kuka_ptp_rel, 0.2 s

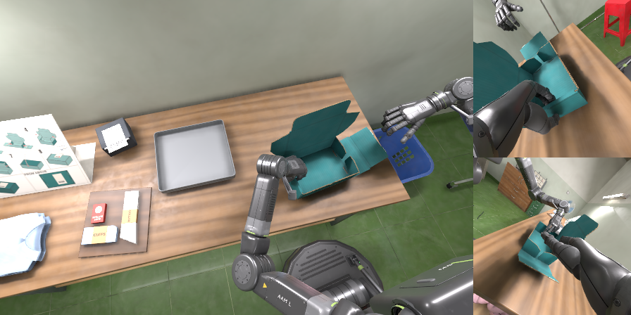R joints 48 47 -23 82 109 -92 -66, 480 -261 145, 1 34 -94, 4 94 34, 0, tips 71 87 86, 23 84 112, 5 86 113, -13 76 105, -32 68 91. L joints 49 31 -40 91 78 -83 -47, 481 118 42, 1 0 -100, -7 100 0, 13, tips 14 -32 123, 23 -60 124, 6 -61 123, -10 -44 55, -22 -42 51. Torso joints 254. Base. Camera 245 412 910, 41 -14 -90, -36 -93 -3

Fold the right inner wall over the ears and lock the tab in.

R: GRIP(71.9)
R: SET_thumb({thumb_x -42.0, thumb_y -63.3, thumb_z 25.4})
R: SET_index({index_x 0.0, index_y 16.5, index_z 5.2})
R: SET_middle({middle_x 1.0, middle_y 11.1, middle_z 7.7})
R: SET_ring({ring_x 2.0, ring_y -26.7, ring_z -25.5})
R: SET_little({little_x 7.0, little_y -22.5, little_z -17.2})
L: GRIP(12.8)
